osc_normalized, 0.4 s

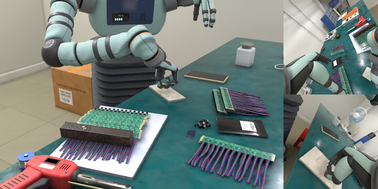R 471 66 16, -1 5 -100, -22 98 5, 0, tips 15 30 90, 16 45 92, 6 37 59. L 515 148 243, 0 0 -100, -100 0 0, 81, tips 13 10 103, 18 -89 104, 3 -90 105. Camera 1371 -206 392, -90 19 -39, 20 98 1

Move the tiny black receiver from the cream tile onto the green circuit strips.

[0.003, 0.003, 0.083, 0.000, 0.000, 0.000, 1.00, 0.000, 0.000, 0.000, 0.000, 0.000, 0.000, 0.000, 0.000, 0.000, 0.000, 0.000, 0.000, 0.000, 0.000, 0.000, -1.00, 0.000, 0.000, 0.000, 0.000, 0.000, 0.000, 0.000, 0.000, 0.000]
